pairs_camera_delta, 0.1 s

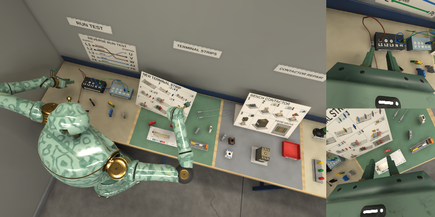R 80 42 1196, 6 5 100, 82 56 -8, 34. L -686 -203 1429, 38 -18 91, 88 37 -30, 34. Base. Camera 1415, 4 -41 -91

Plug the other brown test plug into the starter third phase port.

R: position x=+0 y=+0 z=+0 rotation rx=+0.0 ry=-0.1 rz=+0.0 | L: position x=-3 y=+26 z=-17 rotation rx=-14.9 ry=-7.9 rz=-5.8 | base forward=+0 left=+0 turn_left=+0.0
